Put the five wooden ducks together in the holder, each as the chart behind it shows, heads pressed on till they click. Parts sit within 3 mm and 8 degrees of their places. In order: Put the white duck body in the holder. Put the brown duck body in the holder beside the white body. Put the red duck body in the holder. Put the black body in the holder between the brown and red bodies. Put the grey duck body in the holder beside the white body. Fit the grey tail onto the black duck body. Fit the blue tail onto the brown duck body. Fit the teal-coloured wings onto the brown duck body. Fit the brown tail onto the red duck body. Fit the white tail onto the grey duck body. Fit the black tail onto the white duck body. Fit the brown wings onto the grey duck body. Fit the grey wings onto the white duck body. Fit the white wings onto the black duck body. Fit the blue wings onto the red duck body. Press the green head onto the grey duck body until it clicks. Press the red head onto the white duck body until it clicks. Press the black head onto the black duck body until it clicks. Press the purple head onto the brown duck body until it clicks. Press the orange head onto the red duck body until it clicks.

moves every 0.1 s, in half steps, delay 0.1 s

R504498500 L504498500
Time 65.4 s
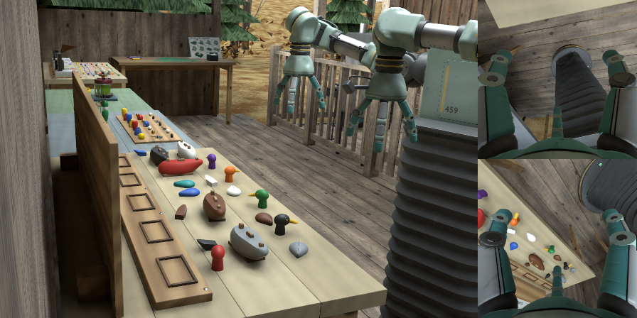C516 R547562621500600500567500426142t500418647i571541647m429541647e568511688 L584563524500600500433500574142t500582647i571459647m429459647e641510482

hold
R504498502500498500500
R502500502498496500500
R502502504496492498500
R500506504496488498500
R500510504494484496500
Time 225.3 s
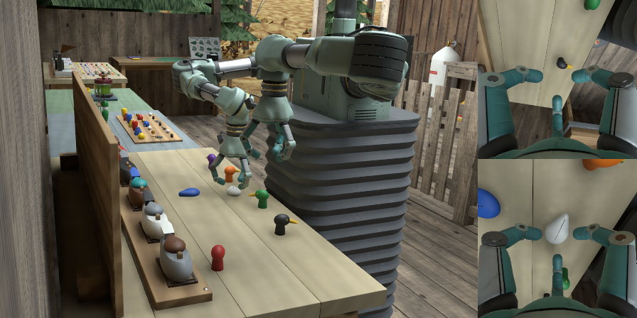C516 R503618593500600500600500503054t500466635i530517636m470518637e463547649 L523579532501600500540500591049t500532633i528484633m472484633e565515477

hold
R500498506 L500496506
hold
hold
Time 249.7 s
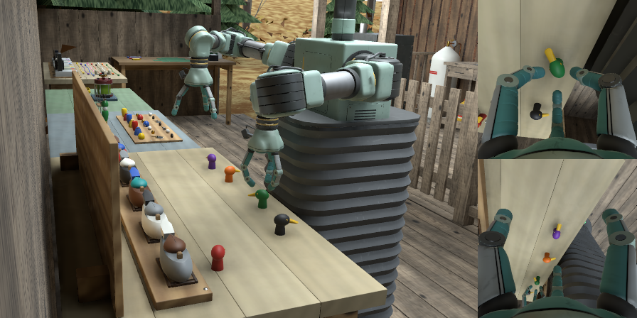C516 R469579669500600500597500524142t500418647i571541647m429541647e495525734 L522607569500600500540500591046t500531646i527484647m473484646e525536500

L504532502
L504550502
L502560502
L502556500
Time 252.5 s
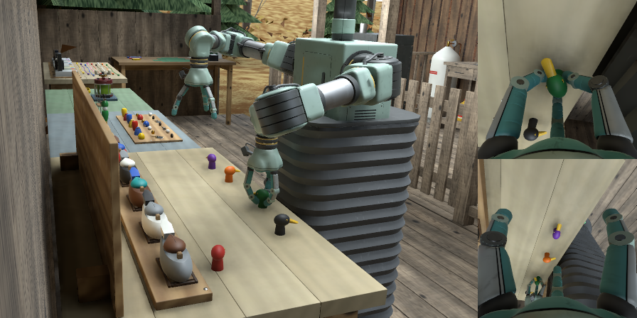C516 R469579669500600500597500524142t500418647i571541647m429541647e495525734 L522620569499600501540500591017t500517646i514492646m486492646e526545501

Rt500507500i494497500m506497500 L502488500
Rt500512500i489494500m511494500 L502478498
Rt500511499 L500468496500498500500
Rt500509499i492495499m509495499 L498464488500492500500
Rt500506499i491495499m509495499 L492460472500482500500e527482470
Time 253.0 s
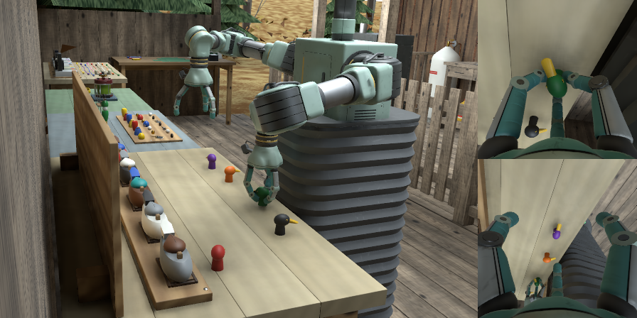C516 R469579669500600500597500524126t500429647i561536647m439535647e495525734 L522617569499600500540500592017t500517646i514492646m486492646e526544500

Rt500505500i491495500m510494500 L483458450500468500500e545478455
Rt500505500i490494500m511494500 L469456415500446500500
Rt500507500i490494500m511494500 L456456383500424500500
Rt500508500i490494500m510494500 L446460359502408500500
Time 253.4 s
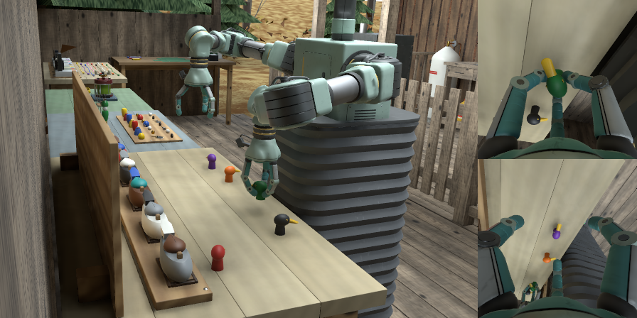C516 R469580669500600500597500524105t500436646i551530647m450529647e495525734 L520611563500600500526500596017t500517646i514493646m486492646e531540494

Rt500509500i490494500m510494500 L441464345502398500500
Rt500508500i490494500m510494500 L439466339500394500500
R502498500t500508500i490494500m510494500 L439468337500392500500
Rt500508500i489494500m510494500 L439466337500392502500
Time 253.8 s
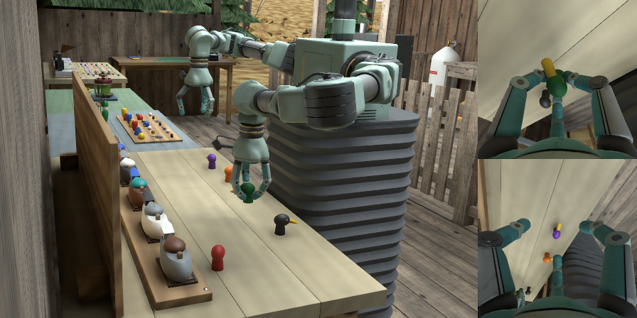C516 R469579669500600500597500524080t500446646i539523647m462522647e495525734 L510605540500600501474499597017t500517646i514493646m486492646e549536482

Rt500512500i491495500m504498500 L439466337500392502500
Rt500512500i495497500m504498500 L439466337500392502500
Rt500512500i497498500m503498500 L439468337498392502500
Rt500502500i495497499m505497499 L439468337498392502500
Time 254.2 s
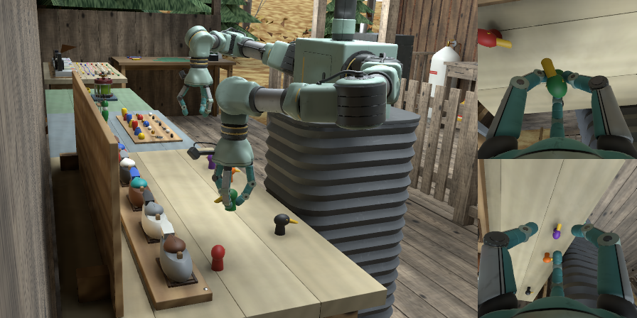C516 R469579669500600500597500524057t500459646i529517647m470518647e495525735 L500600514499600501424498565017t500517646i514493646m486492646e560535477

Rt500513496i481489492m520489492 L439468337498392500500
Rt500503500i498499500m501499500 L439468339498394500500i486506493m512508494
Rt500514497i487493495m513492495 L439472343498396500500
Rt500498502i510506504m491505504 L444480355498404502500
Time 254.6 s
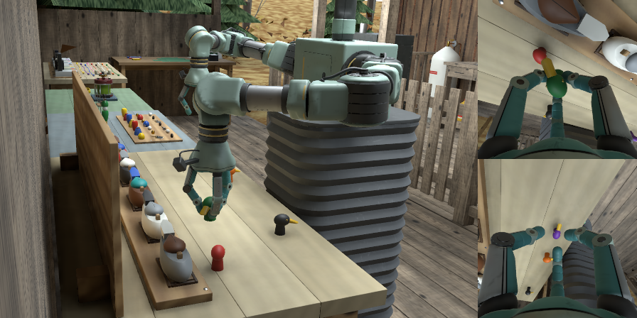C516 R469579669500600500597500524031t500470645i517510643m482511643e495525735 L489596488499600500401499512017t500517646i514492646m486492646e560533477

L452490373498414502500
Ri511506503 L464502405498436502500
Rm495503501 L475512436498456502500
L487520464498476500500
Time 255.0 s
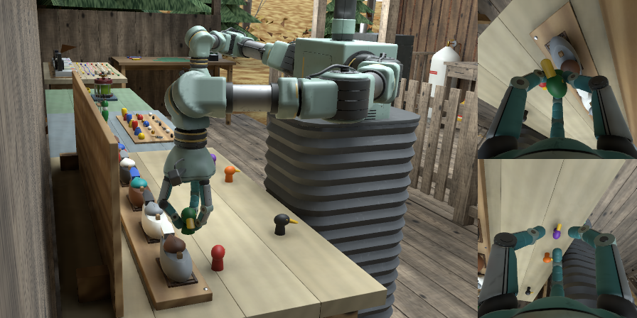C516 R469579669500600500597500524042t500470646i524514646m476514646e496525735 L482594469499600500406499467017t500517646i514492646m485492646e551533481

L494524480498486500500
L498520492
hold
hold
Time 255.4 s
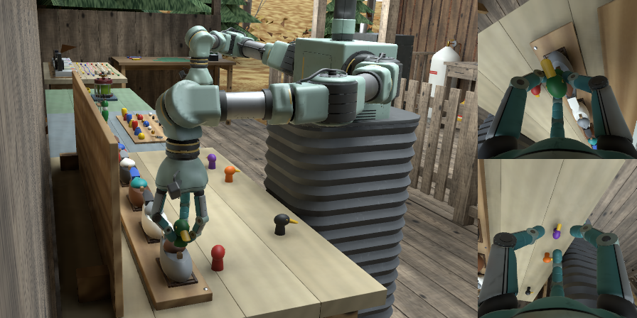C516 R469579669500600500597500524047t500469647i527516647m473516647e496525735 L479597462499600499412499453017t500517646i514492646m485492646e548535483

hold
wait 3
L502496502
R502498502 L502496504
hold
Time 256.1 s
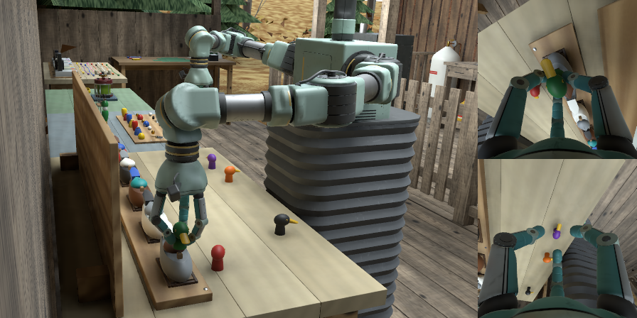C516 R469579669500600500597500524047t500469647i527516647m473516647e496525735 L479598462499600499412498453017t500517646i514492646m485492646e547536483

hold
hold
hold
R502498500 L502506500502502500500t500482490i477512485m523513485
L502514500502504500500t500472482i466519471m534519471
